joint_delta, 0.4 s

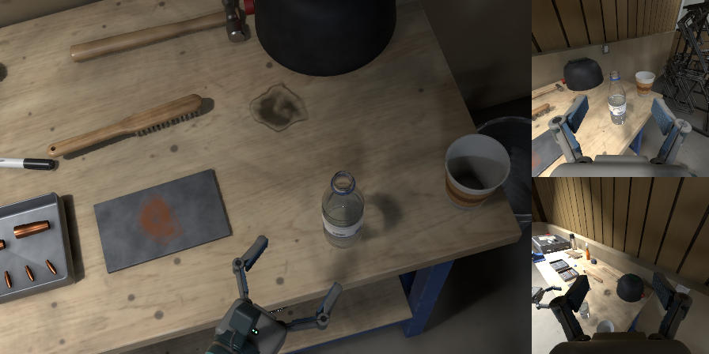R joints 53 81 10 128 -95 65 24, 399 -347 540, 95 31 -7, 32 -94 11, 96. L joints 28 19 -13 114 -98 63 -40, 502 37 204, 33 -94 -11, -94 -32 -9, 96. Torso joints 383. Camera 258 172 1066, 38 -18 -91, -60 -80 -10

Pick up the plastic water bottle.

R508506490499502494501500 L420437442480319401547500 T499
